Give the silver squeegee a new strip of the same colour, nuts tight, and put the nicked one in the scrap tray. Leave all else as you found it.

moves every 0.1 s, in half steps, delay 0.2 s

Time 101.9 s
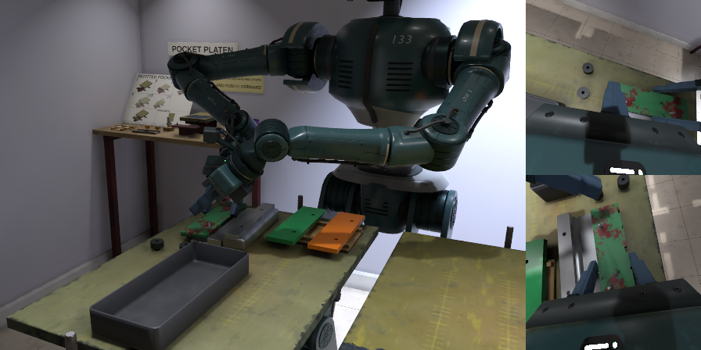C515 R474590507477577440407501537056e446521597 L470580479431569521530500596000e582544472

R501462499 L581498429501484504500
R499462487 L581496426501484504500
R497464467 L580496424501484504500
R496476438500502500500 L580496424501484504500
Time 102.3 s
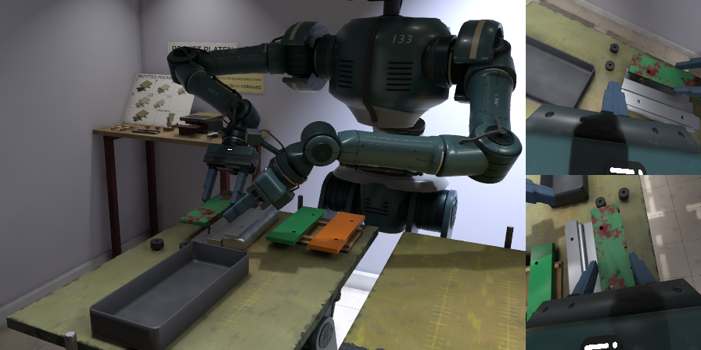C515 R474582506477576440407500537056e446517597 L488578463427567513517500598000e602547465

R495490414 L580496427501484504500
R494496401 L581498426501484504500
R496498397499502501500 L581498423500482506500
R496498397 L581496426500484506500
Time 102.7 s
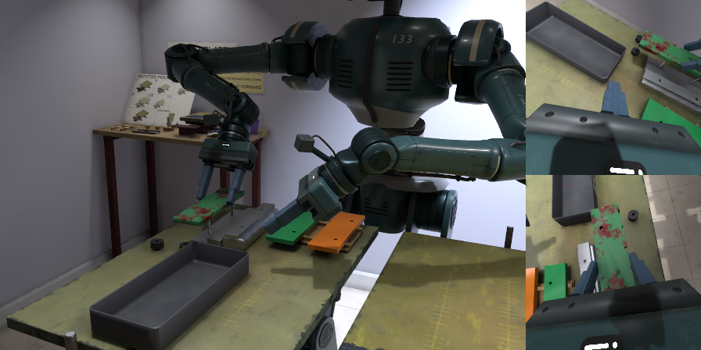C515 R473579488476577441407501538056e447516581 L506578446423564504505500600000e621547463

R494498398500502500500 L581496426500484506500
R494498398 L580496424501484504500
R493498397499502501500 L581496423501484504500
R494498398 L581498426498482504500
